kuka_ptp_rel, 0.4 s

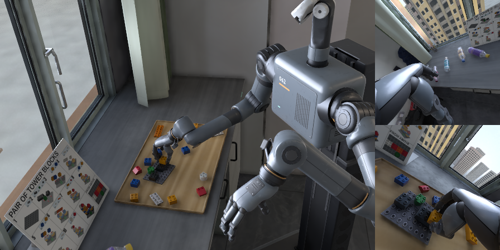R joints -12 28 -8 101 -9 -65 68, 469 -434 50, 4 -1 -100, 65 -76 3, 25, tips 17 24 123, 25 66 125, 6 66 124, -13 42 57. L joints 17 62 7 131 58 -97 36, 509 328 424, 0 0 -100, -100 0 0, 96, tips 17 13 122, 29 -106 123, 6 -107 125, -18 -107 121. Torso joints 736. Base. Camera 899 954 1240, -31 -76 -58, -91 42 -7

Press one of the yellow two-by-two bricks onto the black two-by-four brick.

R: PTP_REL {A1 -0.39, A2 0.18, A3 0.38, A4 1.76, A5 0.30, A6 -1.24, A7 -0.48}
R: GRIP(12.6)
R: SET_thumb({thumb_x -4.2, thumb_y -33.6, thumb_z 11.9})
R: SET_index({index_x 1.0, index_y 18.1, index_z 5.4})
R: SET_middle({middle_x 0.0, middle_y 15.6, middle_z 7.0})
R: SET_ring({ring_x -0.3, ring_y 0.0, ring_z -0.5})
L: PTP_REL {A1 -0.45, A2 -0.06, A3 0.63, A4 0.24, A5 0.16, A6 -0.07, A7 -0.17}
